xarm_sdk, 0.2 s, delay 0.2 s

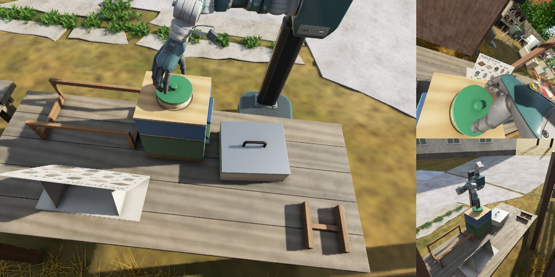R 566 -539 403, -1 0 -100, 87 -49 -1, 90, tips 15 -6 124, 21 98 126, 4 101 126, -12 98 122, -28 90 108. Base. Camera 1147 -398 1052, -50 0 -87, -10 99 5
arm.set_servo_cartesian([565.7, -539.4, 403.0, -179.7, 0.1, 60.8])
arm.set_gripper_position(795)
arm.move_thumb(15.3, -5.7, 124.4)
arm.move_index(21.1, 97.8, 125.7)
arm.move_middle(3.9, 100.6, 125.5)
arm.move_ring(-12.3, 98.5, 121.8)
arm.move_little(-28.1, 90.3, 108.3)
base.move(0.0, 0.0, 0.0)

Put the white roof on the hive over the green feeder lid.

arm.set_servo_cartesian([578.6, -449.4, 397.9, -179.7, 0.1, 72.3])
arm.set_gripper_position(474)
arm.move_thumb(15.3, 15.3, 124.5)
arm.move_index(21.2, 79.2, 125.7)
arm.move_middle(3.8, 81.3, 125.3)
arm.move_ring(-12.1, 79.8, 121.5)
arm.move_little(-27.3, 79.3, 109.4)
base.move(0.0, -0.1, 0.0)
